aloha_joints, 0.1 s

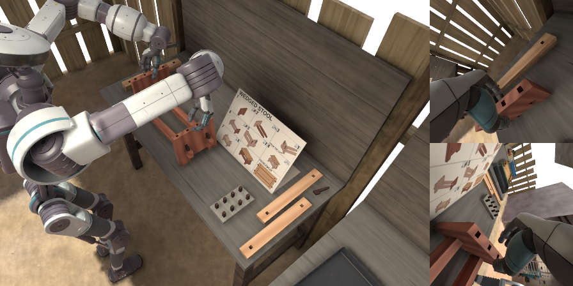R joints 121 14 -135 86 126 -103 140, 573 -117 207, -63 8 -78, -14 -99 2, 43, tips 22 26 153, 30 89 155, 6 90 154. L joints 111 49 -115 98 87 -100 132, 614 341 169, -34 -19 -92, 4 -98 19, 42, tips 21 -26 153, 30 -89 154, 6 -89 154. Torso joints 533. Base. Camera 53 -946 1323, 37 48 -79, 79 -61 0
[1.929, 0.858, -2.012, 1.710, 1.512, -1.748, 2.302, 0.35, 0.021, -0.026, 0.153, 0.030, -0.089, 0.154, 0.006, -0.089, 0.154, 2.110, 0.241, -2.358, 1.501, 2.194, -1.802, 2.436, 0.36, 0.022, 0.026, 0.153, 0.030, 0.089, 0.155, 0.006, 0.090, 0.154, 0.533, 0.000, 0.000, 0.000]

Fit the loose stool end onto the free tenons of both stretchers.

[1.922, 0.857, -2.013, 1.710, 1.508, -1.743, 2.305, 0.35, 0.021, -0.027, 0.153, 0.030, -0.089, 0.155, 0.006, -0.089, 0.154, 2.107, 0.240, -2.359, 1.499, 2.194, -1.801, 2.435, 0.36, 0.021, 0.026, 0.153, 0.030, 0.089, 0.155, 0.005, 0.090, 0.154, 0.533, 0.000, 0.000, 0.000]
